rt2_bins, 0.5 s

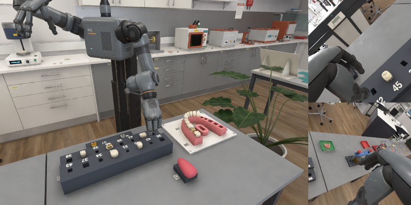R 535 68 512, 0 0 -100, 100 0 0, 96, tips 17 -13 122, 29 106 123, 6 107 125, -18 107 121. L 455 497 132, 1 1 -100, -72 -69 -2, 18, tips 17 -23 123, 26 -70 125, 6 -44 75, -13 -41 67. Base. Camera 1012 770 571, -82 -37 -44, -42 91 1

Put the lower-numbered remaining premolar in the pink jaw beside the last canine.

0 128 128 128 128 128 128 0 128 128 128 128 128 128 128 128 128 128 128 128 191 58 129 127 130 164 207 128 128 128 128 128 128 128 128 128 128 128 128 128 128 128
